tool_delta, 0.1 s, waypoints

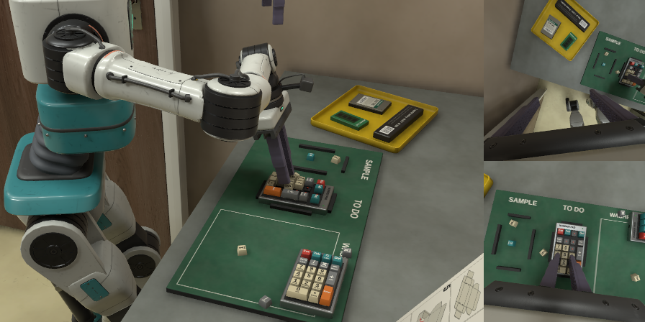R 99 719 1098, 25 97 -8, -31 0 -95, 24. L 77 480 1459, 0 100 0, 15 0 -99, 128. Base. Camera 1580, 0 53 85, 100 -1 0

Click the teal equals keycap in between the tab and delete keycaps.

R512465493 L500499501 B499500500
